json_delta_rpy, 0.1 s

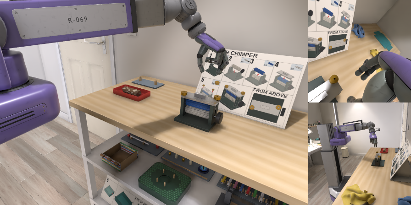R 573 -383 237, -1 0 -100, 24 -97 0, 44, tips 15 18 122, 24 77 123, 6 77 123, -9 31 78, -18 32 70. Base. Camera -155 -558 421, 79 45 -41, 50 -87 1

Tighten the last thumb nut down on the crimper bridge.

{"done": true}
